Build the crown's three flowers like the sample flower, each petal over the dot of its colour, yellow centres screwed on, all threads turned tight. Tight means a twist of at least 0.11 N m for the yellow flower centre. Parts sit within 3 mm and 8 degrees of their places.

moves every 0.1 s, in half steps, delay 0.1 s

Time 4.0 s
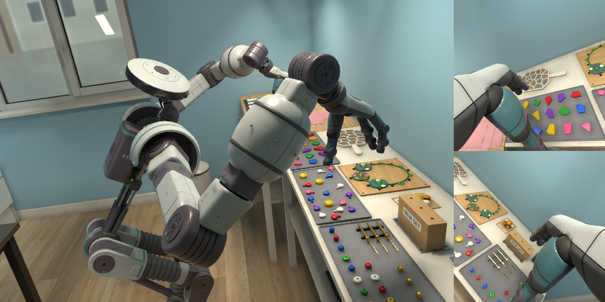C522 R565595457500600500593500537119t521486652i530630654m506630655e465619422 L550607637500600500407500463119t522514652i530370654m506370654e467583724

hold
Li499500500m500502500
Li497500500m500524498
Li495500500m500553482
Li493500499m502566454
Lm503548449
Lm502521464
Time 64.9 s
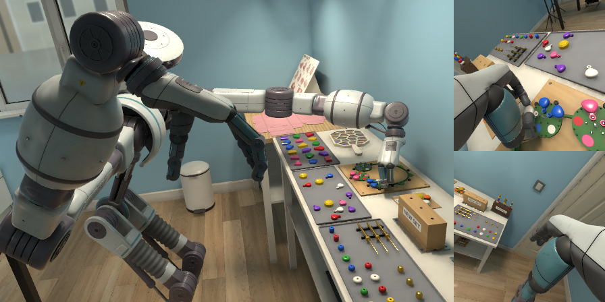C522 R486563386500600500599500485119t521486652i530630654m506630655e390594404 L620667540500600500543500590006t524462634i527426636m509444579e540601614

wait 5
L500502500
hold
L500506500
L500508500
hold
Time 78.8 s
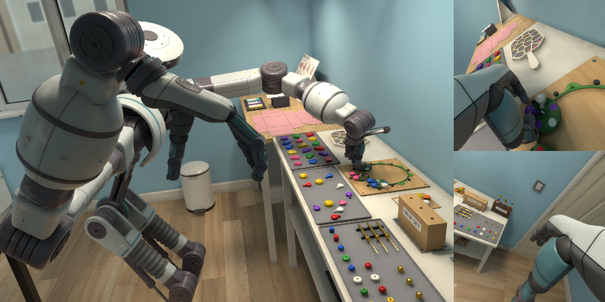C522 R486563386500600500599500485119t521486652i530630654m506630655e390594404 L609670589500600500500500400012t524466633i526419636m508446590e540582645

L500498500
L500490500
L498478498t500501500i500499500
L487468485500504500500
L472464468500508500500
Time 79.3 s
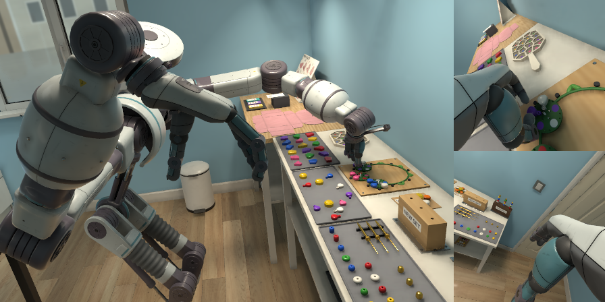C522 R486563386500600500599500485119t521486652i530630654m506630655e390594404 L608667589500600500499500400013t524465633i526418636m508445593e540581645

L453470448500512500500e500472488
L438480433500516500500e499452475
L428492422500518500500e502458462
L427496418500518500500e502476462
L425502418500518502500e502490462
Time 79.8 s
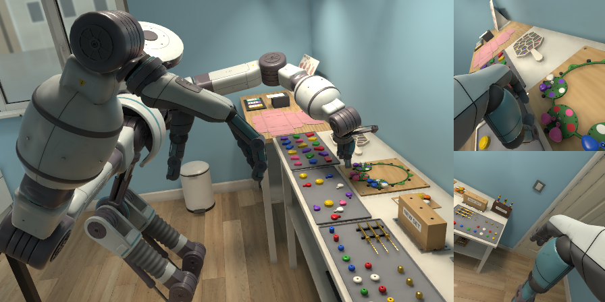C522 R485563386500600500599500485119t521486652i530630654m506630655e390594404 L593661573501600500486500401013t524466633i526418636m508445593e540571641

L427498418500518502500e502494460
L425502418500520502500e502492451
Re500504500 L423502417500520502500e496468438
L427494416500518500500e493456431
L423500417500518502500e495478436
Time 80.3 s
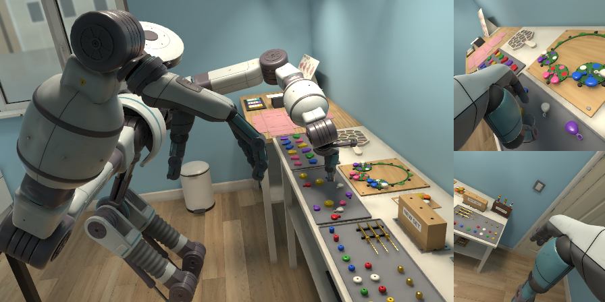C522 R486563386500600500599500485119t521486652i530630654m506630655e390594404 L574661551501600500469500405014t524466633i526418636m508445593e540567628

L422502419500520502500
L428500420500520502500
L431510425500518502500
L438520433498514500500e493512442
L451526447498512500500e494514450
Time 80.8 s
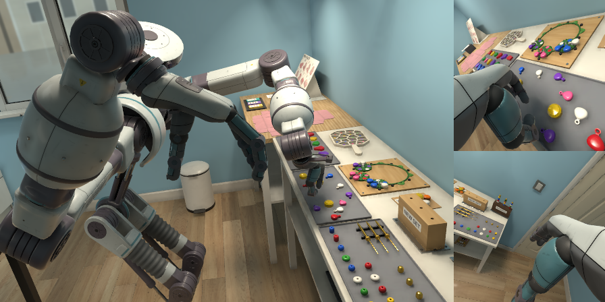C522 R486563386500600500599500485119t521486652i530630654m506630655e390594404 L555662530500600501453501412014t524466633i526418636m508445593e539566611

L466524465500508502500e495512464
L485516483500504502500e498508481
L497506495e500506498
Le501502504
hold
